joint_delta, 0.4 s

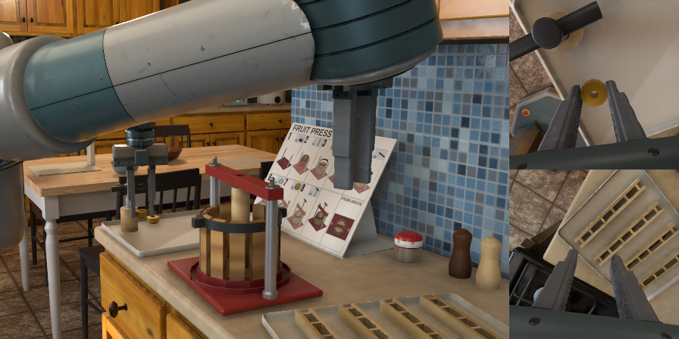R joints 116 61 -96 115 -72 99 -58, 503 -345 288, 0 0 -100, 92 39 0, 44. L joints 92 72 -102 119 86 -81 -58, 488 413 72, 1 0 -100, 96 -27 1, 33. Torso joints 778. Base. Camera -26 -955 443, 51 84 -18, 85 -52 1

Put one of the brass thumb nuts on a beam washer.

R499501499502498498500500 L569378543552587436660467 T502 B500500500
